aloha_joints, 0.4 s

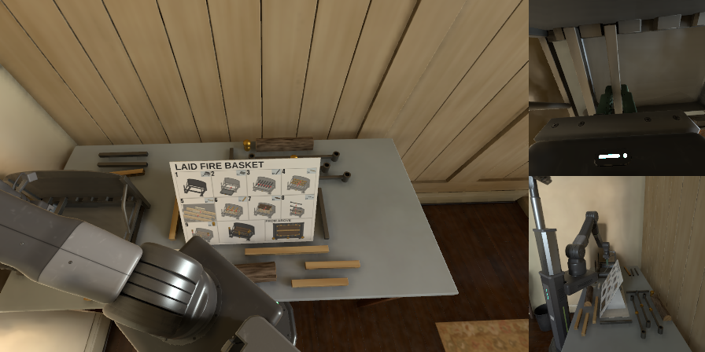R joints -21 59 82 -2 39 73, 581 126 88, 0 -2 -100, -77 -63 1, 15. Torso joints 520. Base. Camera -123 -54 809, 34 -43 -83, -78 -62 0
[-0.367, 1.032, 1.437, -0.032, 0.676, 1.277, 0.13, 0.520, 0.000, 0.000, 0.000]

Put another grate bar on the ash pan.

[-0.367, 1.033, 1.435, -0.031, 0.678, 1.277, 0.27, 0.521, 0.000, 0.000, 0.000]
